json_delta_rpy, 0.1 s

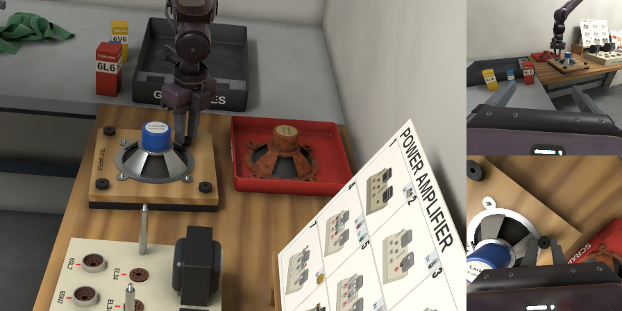R 521 -198 60, 0 0 -100, 100 -3 0, 25. L 408 350 162, 38 -91 -15, -93 -37 -8, 110. Base. Camera -425 -1094 840, 66 53 -53, 67 -73 10

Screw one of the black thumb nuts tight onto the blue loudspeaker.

{"right": {"rotation": {"roll": 0.0, "pitch": 0.0, "yaw": -12.5}, "grip": 0.15}}
